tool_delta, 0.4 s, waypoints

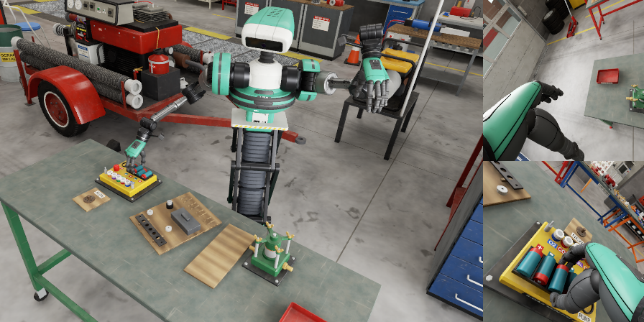R -433 1032 1442, -1 100 0, -55 -1 -84, 49, tips 15 15 124, 24 80 125, 7 79 125, -10 42 56, -22 42 51. L 439 460 1098, 0 100 0, -12 0 99, 96, tips 15 12 123, 21 -106 124, 4 -106 125, -13 -107 122, -28 -104 102. Base. Camera 1103, 4 55 83, 100 -7 0

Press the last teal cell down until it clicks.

R500501488500500500507t500495500i499503500m500505500r500497507l501498505 L500500500
